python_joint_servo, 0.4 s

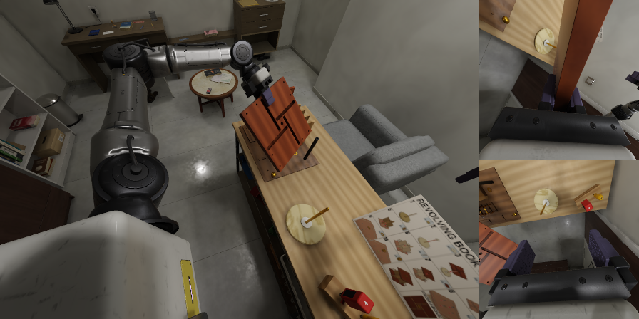R joints 109 2 -96 51 -71 98 -131, 627 5 640, 0 0 -100, 0 -100 0, 94. L joints 58 95 -61 100 133 -61 26, 439 503 514, 39 -61 -69, 37 -58 72, 16. Torso joints 579. Base. Head 71 58. Camera 182 65 914, 17 50 -85, 95 -33 0
right.servo_j([1.910, 0.042, -1.679, 0.899, -1.247, 1.710, -2.281])
right.gripper.move(0.094)
left.servo_j([1.013, 1.652, -1.066, 1.740, 2.315, -1.062, 0.448])
left.gripper.move(0.016)
torso.move(0.579)
base.move(0.000, 0.000, 0.000)
head.move(1.239, 1.009)

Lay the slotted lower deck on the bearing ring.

right.servo_j([1.910, 0.042, -1.679, 0.897, -1.248, 1.709, -2.282])
left.servo_j([0.912, 1.531, -1.164, 1.884, 2.492, -0.477, 0.389])
left.gripper.move(0.000)
